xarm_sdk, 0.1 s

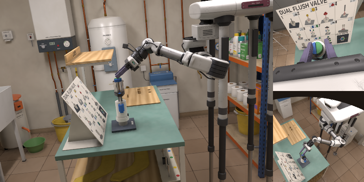R 680 236 288, 79 13 -60, 16 -99 -1, 34. Base. Camera 483 1548 572, 8 -96 -28, -99 -5 -10
arm.set_servo_cartesian([680.3, 235.8, 287.9, -179.2, -53.3, 8.4])
arm.set_gripper_position(261)
base.move(0.0, 0.0, 0.0)

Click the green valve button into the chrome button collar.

arm.set_servo_cartesian([680.3, 235.9, 288.0, -179.2, -53.2, 8.4])
base.move(0.0, -0.2, 0.0)
